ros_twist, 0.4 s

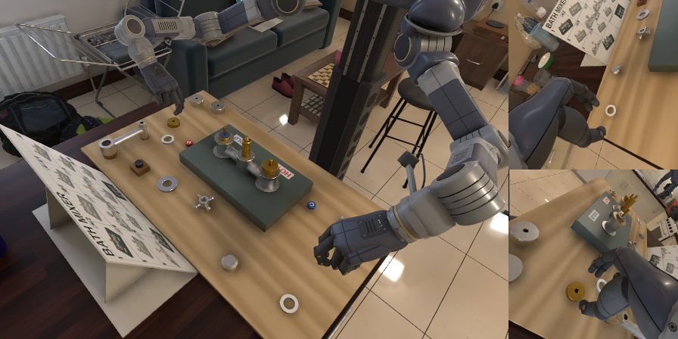R 475 -325 87, 0 3 -100, -7 100 3, 50, tips 15 15 124, 24 79 125, 6 79 125, -10 40 66, -21 39 60. L 596 361 188, 1 0 -100, -71 71 0, 35, tips 15 -22 125, 24 -72 126, 7 -72 126, -10 -40 66, -22 -40 59. Base. Camera 938 414 713, -53 -43 -73, -68 73 7

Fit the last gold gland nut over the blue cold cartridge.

right_twist: {linear: {x: -0.002, y: 0.000, z: -0.061}, angular: {x: 0.00, y: -0.01, z: 0.03}}
right_gripper: {position: 0.050}
right_thumb: {thumb_x: 0.000, thumb_y: 0.000, thumb_z: 0.000}
right_index: {index_x: 0.000, index_y: 0.000, index_z: 0.000}
right_middle: {middle_x: 0.000, middle_y: 0.000, middle_z: 0.000}
right_ring: {ring_x: 0.000, ring_y: 0.000, ring_z: 0.000}
right_little: {little_x: 0.000, little_y: 0.000, little_z: 0.000}
left_twist: {linear: {x: 0.000, y: 0.000, z: -0.001}, angular: {x: 0.00, y: 0.00, z: 0.00}}
left_gripper: {position: 0.035}
left_thumb: {thumb_x: 0.000, thumb_y: 0.000, thumb_z: 0.000}
left_index: {index_x: 0.000, index_y: 0.000, index_z: 0.000}
left_middle: {middle_x: 0.000, middle_y: 0.000, middle_z: 0.000}
left_ring: {ring_x: 0.000, ring_y: 0.000, ring_z: 0.000}
left_little: {little_x: 0.000, little_y: 0.000, little_z: 0.000}
cmd_vel: {linear: {x: 0.000, y: 0.000}, angular: {z: 0.000}}
